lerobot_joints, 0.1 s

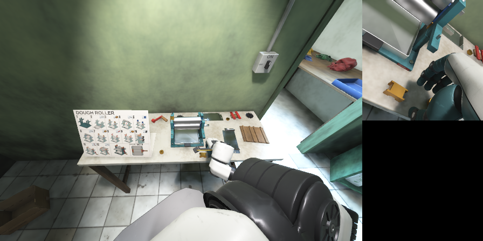R joints -42 39 133 -7 -70 70, 254 -372 85, 0 0 -100, 80 -60 0, 36, tips 15 21 125, 21 72 125, 4 72 125, -12 73 122, -27 75 109. Torso joints 448. Base. Head -34 47. Camera 55 -50 720, 57 -38 -73, -56 -83 0
{"j1.pos": -41.6, "j2.pos": 38.9, "j3.pos": 133.2, "j4.pos": -7.0, "j5.pos": -69.9, "j6.pos": 70.3, "grip.pos": 38, "thumb_x.pos": 15.0, "thumb_y.pos": 21.1, "thumb_z.pos": 124.6, "index_x.pos": 21.0, "index_y.pos": 72.1, "index_z.pos": 125.4, "middle_x.pos": 4.1, "middle_y.pos": 72.3, "middle_z.pos": 125.1, "ring_x.pos": -12.2, "ring_y.pos": 73.2, "ring_z.pos": 121.9, "little_x.pos": -27.1, "little_y.pos": 75.1, "little_z.pos": 109.1, "t1.pos": 447.8, "forward.pos": 0.0, "left.pos": 0.0, "turn_left.pos": 0.0, "pan.pos": -34.0, "tilt.pos": 47.0}

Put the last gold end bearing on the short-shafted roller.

{"j1.pos": -41.3, "j2.pos": 38.4, "j3.pos": 133.0, "j4.pos": -7.0, "j5.pos": -69.9, "j6.pos": 69.7, "grip.pos": 37, "thumb_x.pos": 15.2, "thumb_y.pos": 21.0, "thumb_z.pos": 124.6, "index_x.pos": 21.0, "index_y.pos": 72.1, "index_z.pos": 125.4, "middle_x.pos": 4.2, "middle_y.pos": 72.3, "middle_z.pos": 125.0, "ring_x.pos": -12.2, "ring_y.pos": 73.3, "ring_z.pos": 121.9, "little_x.pos": -27.2, "little_y.pos": 75.2, "little_z.pos": 109.1, "t1.pos": 447.8, "forward.pos": -0.1, "left.pos": 0.0, "turn_left.pos": 0.0, "pan.pos": -33.9, "tilt.pos": 46.9}
